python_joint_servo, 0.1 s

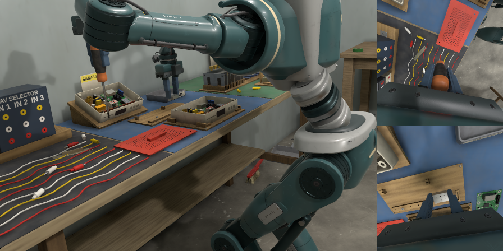R joints 92 15 -99 73 -85 83 -122, 527 -49 58, -2 0 -100, 0 -100 0, 35. L joints 119 70 -94 103 -74 110 -47, 397 365 255, -1 -1 -100, -99 -13 1, 29. Torso joints 290. Base. Camera -393 971 376, 61 -73 -31, -78 -62 -8
right.servo_j([1.599, 0.261, -1.720, 1.276, -1.490, 1.453, -2.137])
right.gripper.move(0.035)
left.servo_j([2.071, 1.224, -1.638, 1.802, -1.290, 1.925, -0.815])
left.gripper.move(0.029)
torso.move(0.290)
base.move(0.000, 0.000, 0.000)

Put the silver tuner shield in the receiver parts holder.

right.servo_j([1.555, 0.250, -1.740, 1.247, -1.524, 1.407, -2.150])
right.gripper.move(0.032)
left.gripper.move(0.000)
